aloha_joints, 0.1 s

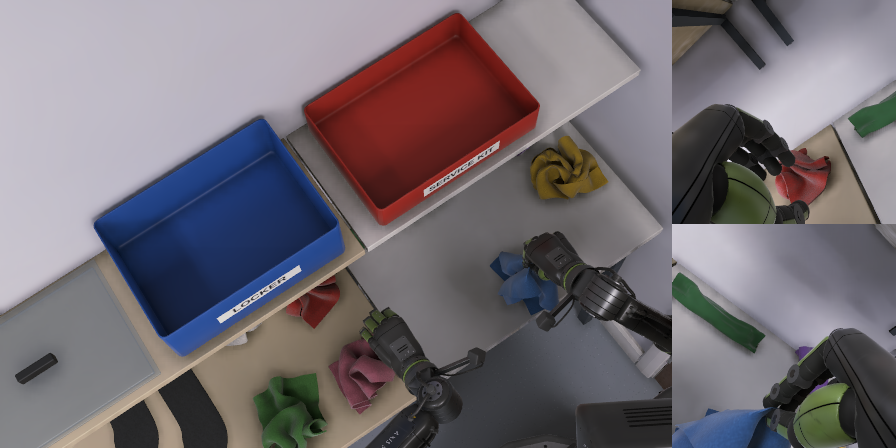R joints 9 24 -19 137 3 -88 30, 440 -184 191, 28 0 -96, 96 0 28, 0, tips 14 38 125, 23 48 125, 5 49 125, -13 47 121, -28 49 109. L joints 49 41 -78 124 -8 -82 81, 491 111 172, 47 0 -88, -88 1 -47, 31, tips 15 -23 124, 21 -70 125, 4 -70 125, -13 -71 122, -28 -72 109. Torso joints 473. Base. Camera 51 321 1932, 36 -13 -92, -55 -83 -10
[0.858, 0.710, -1.358, 2.169, -0.135, -1.423, 1.421, 0.33, 0.015, -0.023, 0.124, 0.021, -0.070, 0.125, 0.004, -0.070, 0.125, -0.013, -0.071, 0.122, -0.028, -0.072, 0.109, 0.163, 0.421, -0.330, 2.384, 0.049, -1.529, 0.522, 0.00, 0.014, 0.038, 0.125, 0.023, 0.048, 0.125, 0.005, 0.049, 0.125, -0.013, 0.047, 0.121, -0.028, 0.049, 0.109, 0.473, 0.000, 0.000, 0.000]

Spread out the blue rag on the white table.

[0.858, 0.711, -1.358, 2.169, -0.135, -1.422, 1.422, 0.33, 0.015, -0.023, 0.124, 0.021, -0.069, 0.125, 0.004, -0.070, 0.125, -0.013, -0.071, 0.122, -0.028, -0.073, 0.109, 0.165, 0.415, -0.340, 2.387, 0.023, -1.548, 0.529, 0.00, 0.019, 0.067, 0.111, 0.019, 0.033, 0.118, 0.004, 0.042, 0.121, -0.013, 0.047, 0.122, -0.028, 0.049, 0.109, 0.473, 0.000, 0.000, 0.000]
